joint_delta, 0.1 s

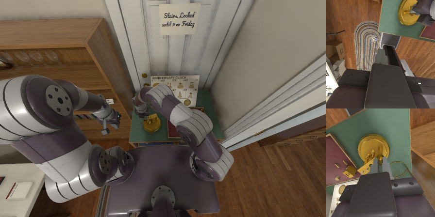R joints -42 49 26 68 -1 37 -128, 418 115 154, 1 0 -100, 15 99 0, 13. L joints 18 -11 28 131 2 31 -19, 280 241 325, 1 0 -100, 0 -100 0, 0. Torso joints 918. Base. Camera 19 -22 902, 54 -1 -84, -3 -100 -1

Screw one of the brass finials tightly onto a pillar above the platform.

R502503498497507504512494 L500500500500500500500501 B500500500
